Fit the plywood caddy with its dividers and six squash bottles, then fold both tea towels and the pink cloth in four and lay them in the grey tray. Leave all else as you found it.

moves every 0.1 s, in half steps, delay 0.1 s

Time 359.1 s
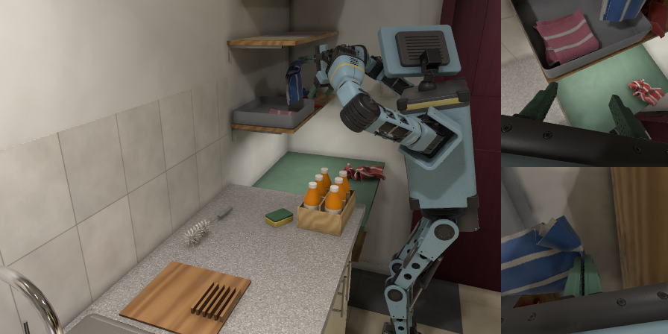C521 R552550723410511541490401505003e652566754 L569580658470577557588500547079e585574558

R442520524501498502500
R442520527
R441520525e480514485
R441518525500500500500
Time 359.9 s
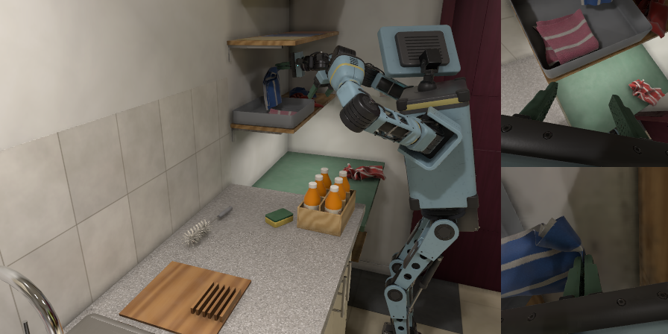C521 R527558735410513541488401505003e641573746 L569580658470577557588500547079e585574558

R457512520
R467508514499500498500
R479506509499500498500
R490500503
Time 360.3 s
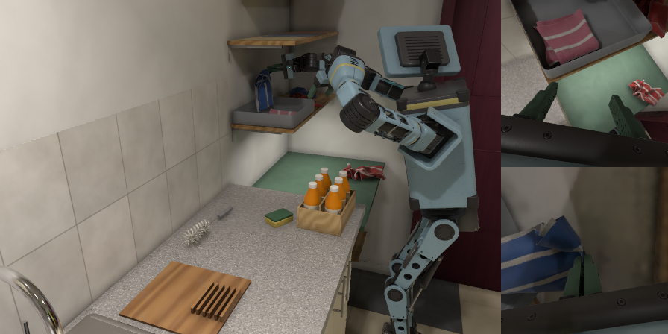C521 R519560738410515541486401506003e637575740 L569580658470577557588500547079e585574558

hold
hold
hold
hold
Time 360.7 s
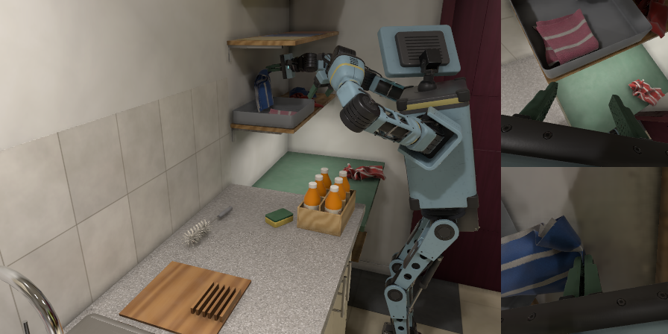C521 R519560738410516541486401506003e637575739 L569580658470576557588500547079e585574558

hold
hold
hold
hold
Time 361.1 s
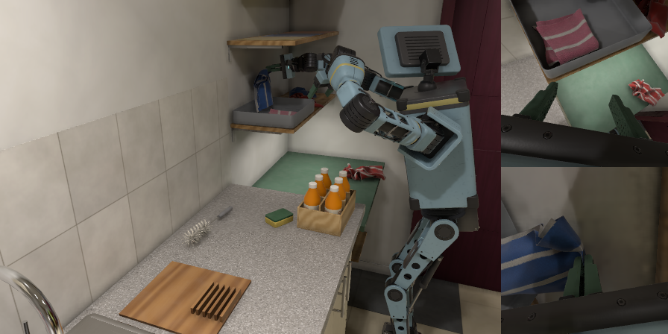C521 R519560738410516541486401506003e637575739 L569580658470576557588500547079e585574558

hold
hold
hold
hold
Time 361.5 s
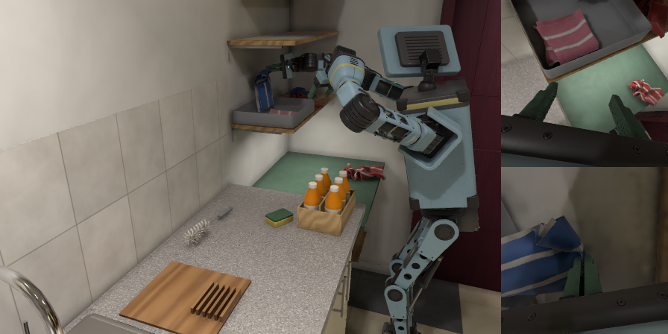C521 R519560738410516541486401506003e637575739 L569580658470576557588500547079e585574558

hold
hold
hold
hold
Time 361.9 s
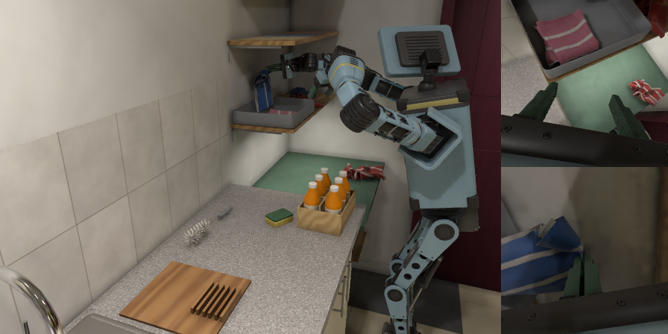C521 R519560738410516541486401506003e637575739 L569580658470576557588500547079e585574558

hold
hold
hold
hold
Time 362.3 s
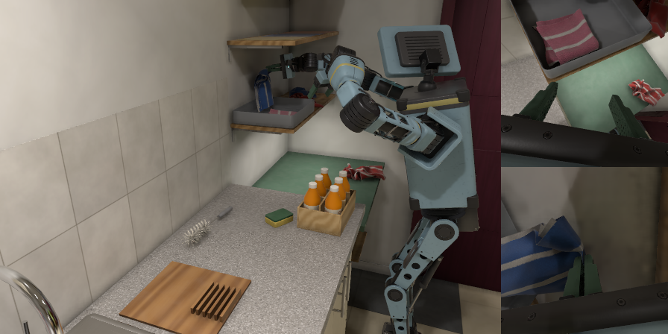C521 R519560738410516541486401506003e637575739 L569580658470576557588500547079e585574558

hold
R501510502499500498500
R504522502498500494500
R511530501497500490500
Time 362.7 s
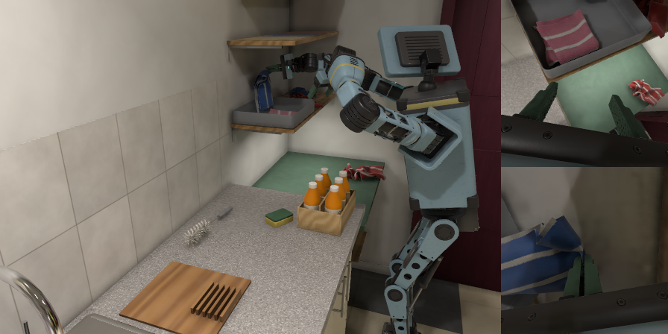C521 R519562738410518541484402507003e637576740 L569580658470576557588500547079e585574558

R520532496496500488500
R532530489494500487500e516494526
R540526483494500487500
R540522483493500485500
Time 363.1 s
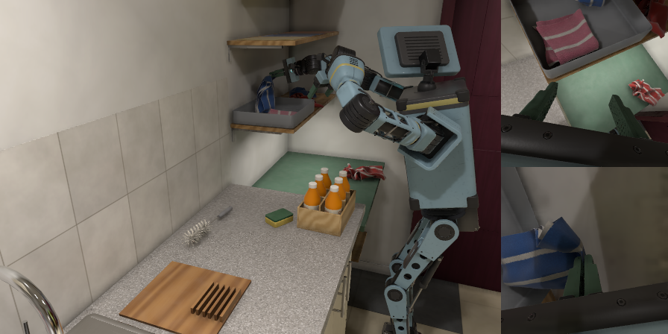C521 R525569736412527540475404511003e640576746 L569580658470577557588500547079e585574558

R537520485493500485500
R533520486492500484500
R530520486492500484500
R529516484493500482500
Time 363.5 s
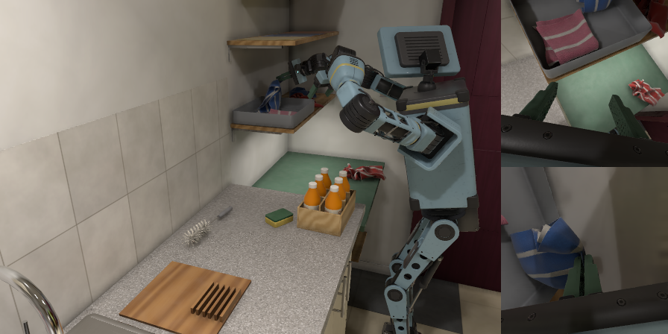C521 R533573733416539538464408516003e642575748 L569580658470576557588500547079e585574558

R528518487493500482500
R528518487493500482500
R528518490492500484500
R525520490492500484500
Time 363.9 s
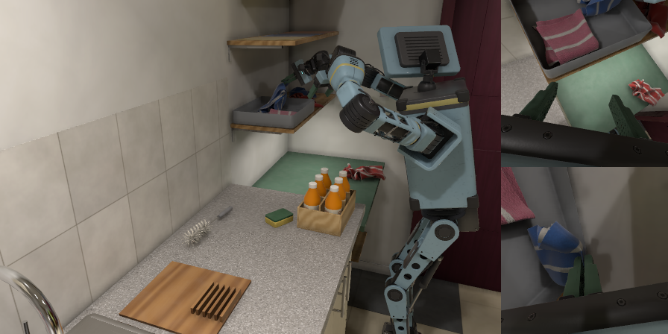C521 R539577730422551535453414521003e643574749 L569580658470576557588500547079e585574558

R522522489493500482500
R522522489493500482500
R522522489492500484500e502494499
R521524491492500484500
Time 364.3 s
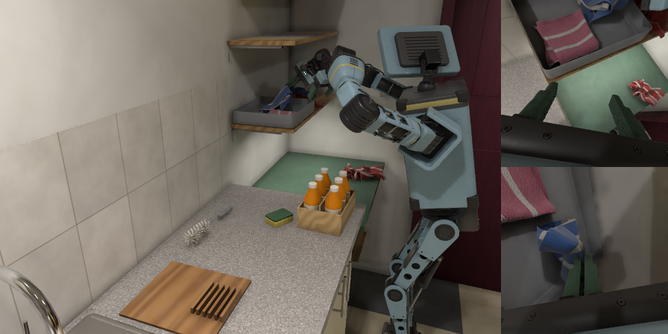C521 R544582728429562532443422526003e643574749 L569580658470576557588500547079e585574558

R521522491493500485500
R519520492493500485500
R516516495494500487500
R512512496497500490500
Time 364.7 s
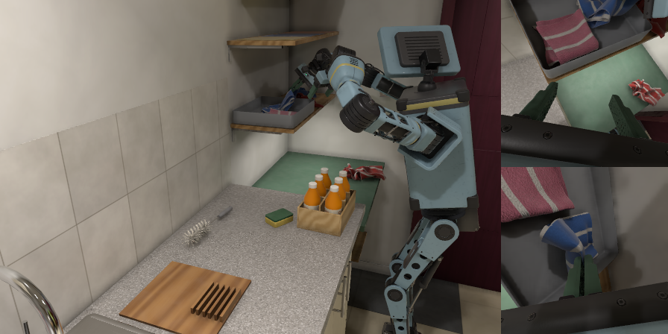C521 R548586726436571529435429529003e643574749 L569580658470577557588500547079e585574558

R507510496498500494500
hold
R500502500499500498500
R500500500
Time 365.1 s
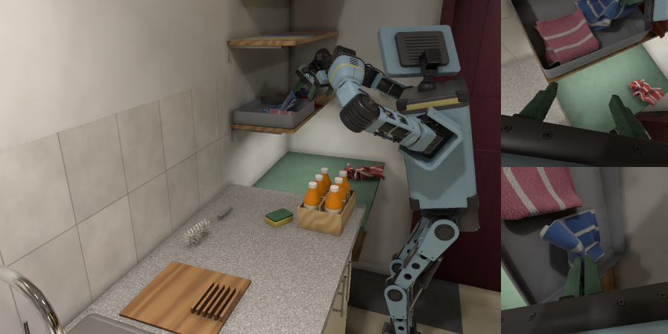C521 R549587726438573528434432530003e643574749 L569580658470576557588500547079e585574558

hold
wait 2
R504506499499500496500
R510514497496500493500
R515524496494500487500
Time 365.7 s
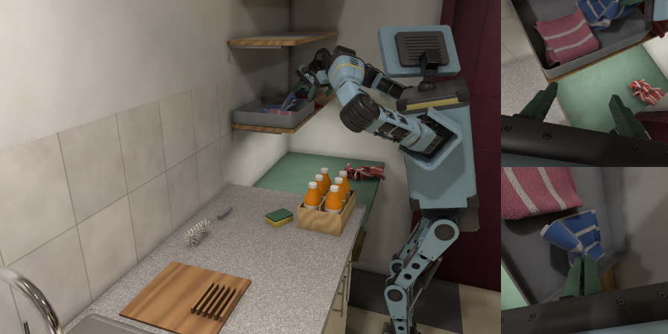C521 R549588725439574527432433530003e643575749 L569580658470576557588500547079e585574558

R519530495493500482500
R519532492493500482500
R521534491492500481500
R519534492491500479500
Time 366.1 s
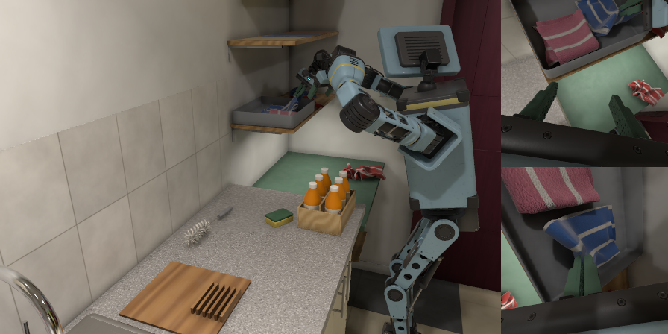C521 R553594724448582524425443533003e642577749 L569580658470576557588500547079e585574558

R515534496491500479500
R512532496492500481500
R510532497490500482500
R507532496492500484500
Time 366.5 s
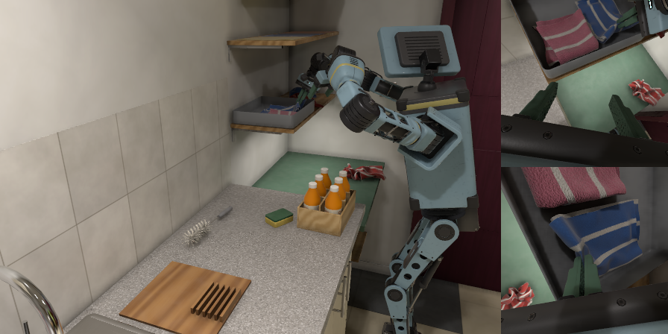C521 R556602723461590518418457537003e640580748 L569580658470577557588500547079e585574558

R504530499493500485500
R503524500496500488500
R502518499496500493500e497500497
R500510497e500498497
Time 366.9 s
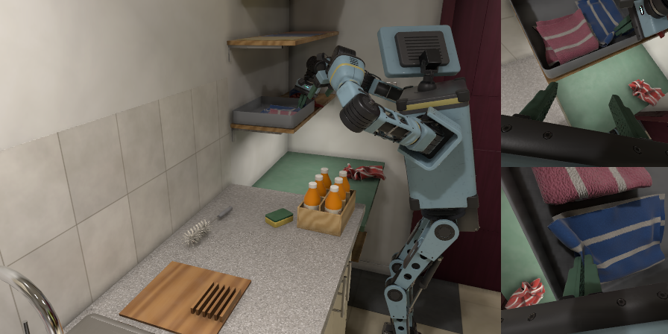C521 R557607723470594514414467539003e639581747 L569580658470576557588500547079e585574558

R500506500
hold
hold
hold
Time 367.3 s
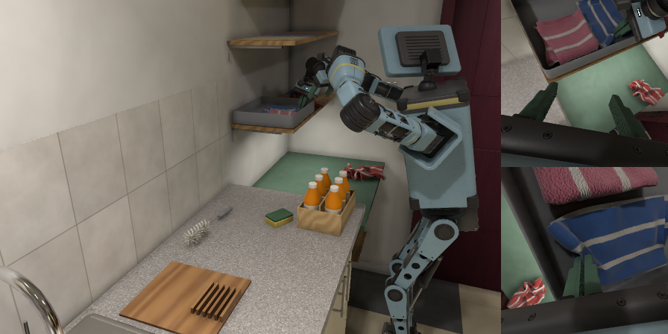C521 R557608723470595513414468539003e639582747 L569580658470577557588500547079e585574558

hold
R500496500500500500515
R498494501500500500527
R497492500
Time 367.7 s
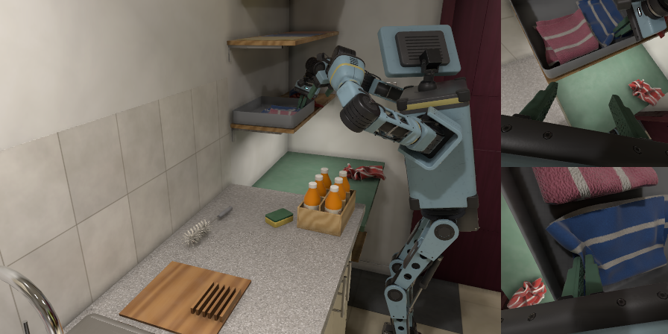C521 R557608723470595513414467539019e639581747 L569580658470576557588500547079e585574558

R499490498500500500515
R502484499
R503478500501500502500
R504468499504500507500
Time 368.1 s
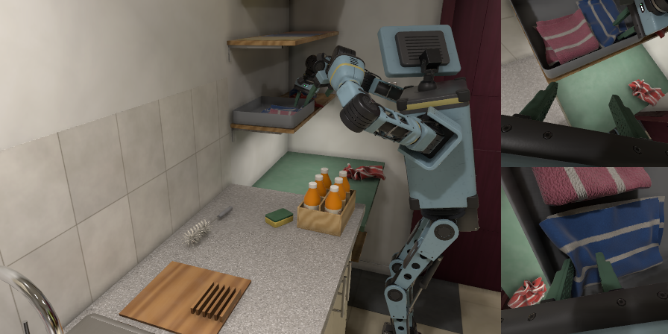C521 R557604723470594513414467539034e639579746 L569580658470576557588500547079e586574558

R507460496506500513500
R512452496509500521500
R515448493511500527500
R525448490511500527500
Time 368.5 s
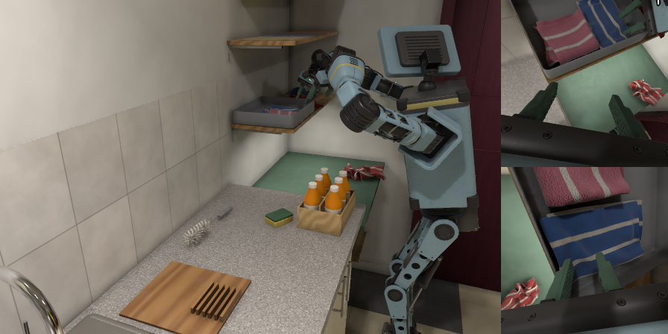C521 R560594721456588519420452536034e643575750 L569580658470576557588500547079e585574558

R534454485511500522500e530472524
R548464479
R557474475
R554486477497500497500
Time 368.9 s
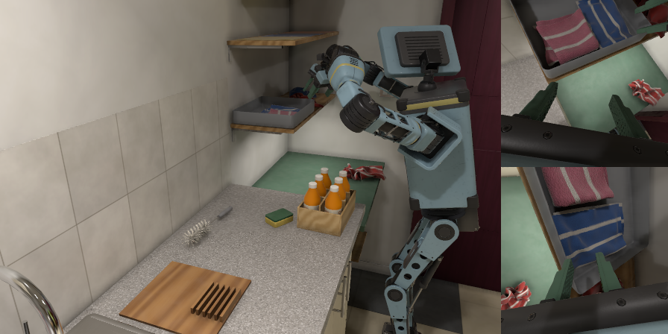C521 R569586717448582524425443534034e648571754 L569580658470576557588500547079e585574558

R545496482498500494500
R525500490498500494500
hold
hold
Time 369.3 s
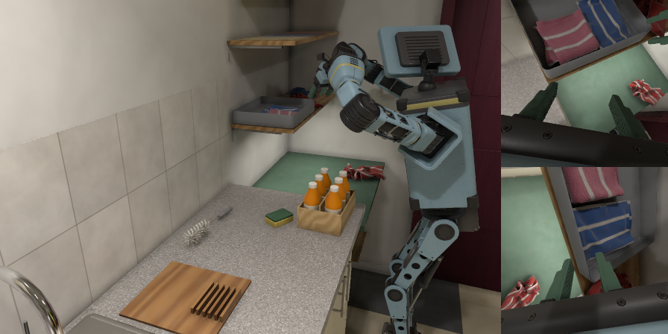C521 R575586714450584522424445534034e650570755 L569580658470576557588500547079e585574558

hold
B499500500
B490500500
B475501501
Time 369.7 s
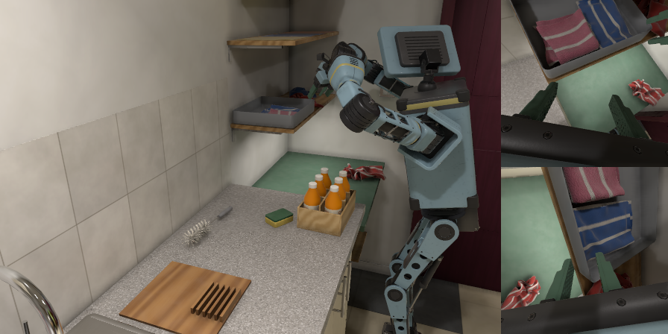C521 R576586714451584522423446535034e651570754 L569580658470577557588500547079e587574557

B463502502
B459503502
B467502502
B484501501
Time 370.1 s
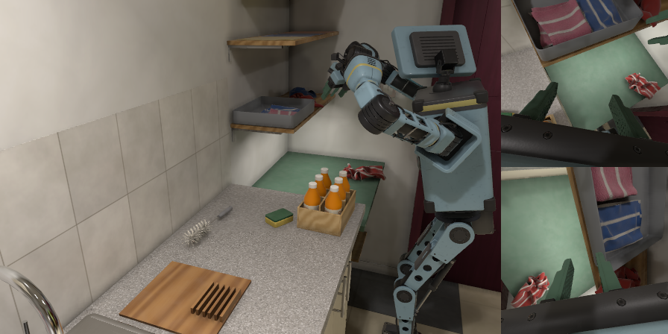C521 R592585705450583522424445534034e664570747 L586579648469576557588500547079e601574549

hold
hold
hold
hold
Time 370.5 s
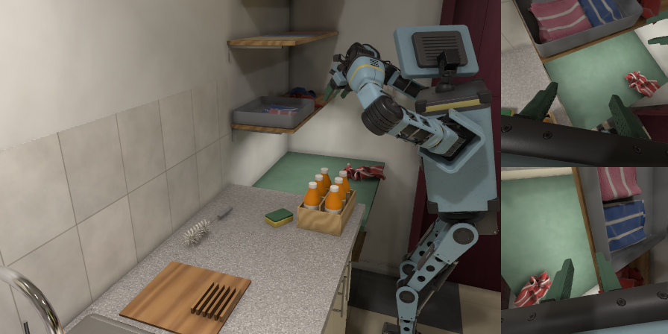C521 R589587707451584522423446534034e664570747 L583581650470577557588500547079e601574549

hold
hold
hold
hold
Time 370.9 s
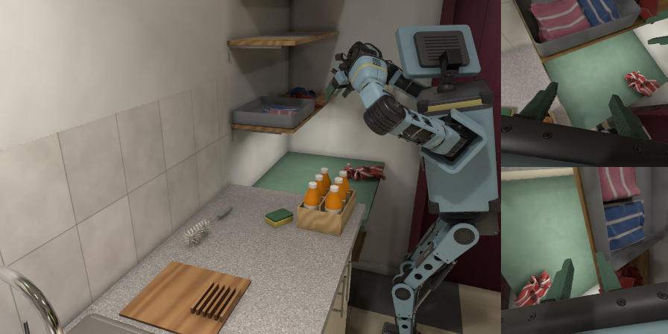C521 R590586706450584522423446534034e664570746 L584580649470577557588500547079e601574549

hold
R510508502500502497500 L506504501497494497500
R518522509502502493500 L507512502495488494500
R525536515504502492500e514500517 L507518505492484491500
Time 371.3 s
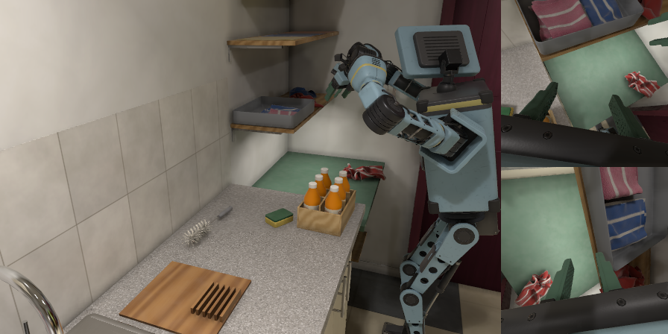C521 R592588706452585523422447534034e665571747 L585581649469578554586499551079e601573550

R531544519504504489500e522494521 L509520505493480488500
R538548521504506486500e517498517 L514522504490476485500
R542550520506506485500e518500519 L515524506490474485500
R542554523506506485500e521496519 L513528507487472484500
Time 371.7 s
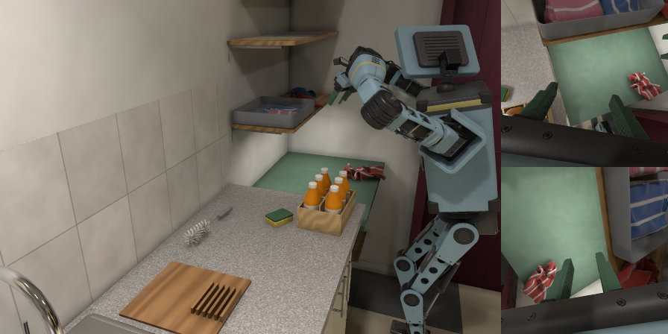C521 R600598711461588528419453535034e669570752 L588586650469585543576494565079e601570555

R542552523505506483500e518502519 L513526507487472484500
R542552523505504483500e514502514 L516524507489474483500
R540552521506504485500e517494512 L518524506489474483500
R540552521506506485500e516498513 L517528505489474483500
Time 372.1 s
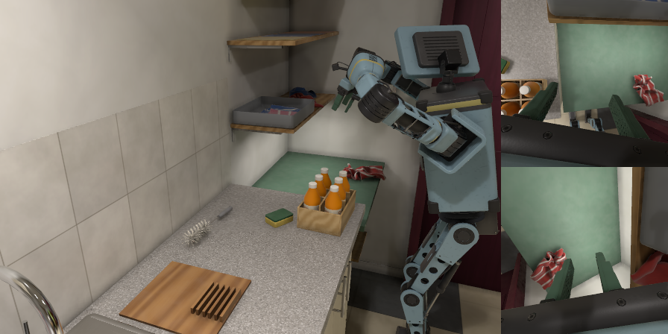C521 R609610715472591532416461537034e673570755 L591592651472592529560493580079e600566562

R542552523505506483500e510512515 L515526506490474485500
R540552524506506485500e510518518 L516524507487472484500
R539554525506506485500e507522518 L516524507487472484500
R536554528504508486500e507522518 L516526507489474483500
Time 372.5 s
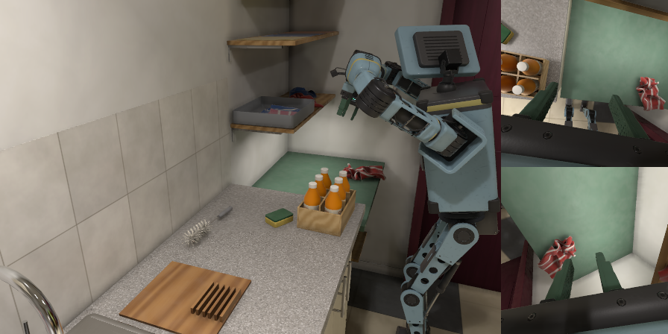C521 R618621720484592537413469539034e675573759 L595597653478596516542494591079e600564569

R534554529504508489500e511516517 L518526506490474485500
R532552530505508491500e516502513 L518524506490474485500
R532552530505508491500e516498510 L518524506490474485500
R532552530505508491500 L516530507493474482500
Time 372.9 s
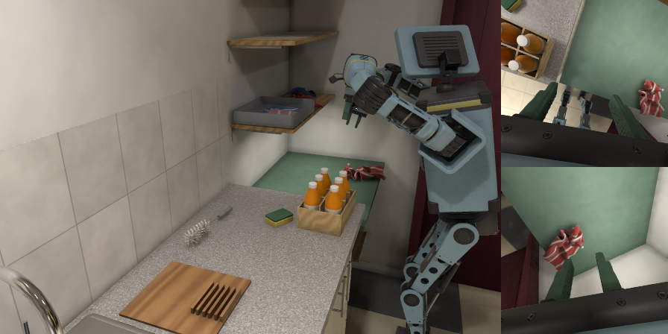C521 R625633727494591540414475544034e678575762 L598603654488599505522498597079e599564576

R531550532505506491500 L515528509499474480500
R531556532504508489500 L515534509504474479500
R531552532505508491500 L515534509508476481500
R531550532505508491500 L516532510509476480500
